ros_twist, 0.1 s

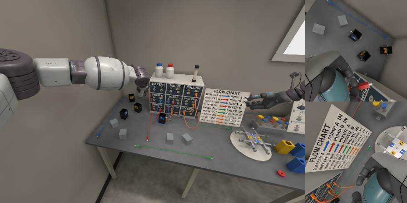R 669 -615 1142, 39 88 -27, 21 -36 -91, 7, tips 24 39 133, 26 78 136, 8 55 93. L 889 -18 1130, 77 -51 -38, 7 -53 85, 0, tips 24 -48 133, 28 -65 136, 9 -54 88. Base. Camera 151 -6 1536, 81 -6 -58, -7 -100 0

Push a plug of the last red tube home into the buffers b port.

right_twist: {linear: {x: 0.000, y: 0.000, z: 0.000}, angular: {x: 0.00, y: 0.00, z: 0.00}}
right_gripper: {position: 0.007}
right_thumb: {thumb_x: 0.000, thumb_y: 0.000, thumb_z: 0.000}
right_index: {index_x: 0.000, index_y: 0.000, index_z: 0.000}
right_middle: {middle_x: 0.000, middle_y: 0.000, middle_z: 0.000}
left_twist: {linear: {x: -0.025, y: -0.117, z: -0.077}, angular: {x: -0.20, y: 0.26, z: -0.62}}
left_gripper: {position: 0.001}
left_thumb: {thumb_x: 0.000, thumb_y: 0.000, thumb_z: 0.000}
left_index: {index_x: 0.000, index_y: 0.000, index_z: 0.000}
left_middle: {middle_x: 0.000, middle_y: 0.000, middle_z: 0.000}
cmd_vel: {linear: {x: 0.000, y: 0.000}, angular: {z: 0.00}}
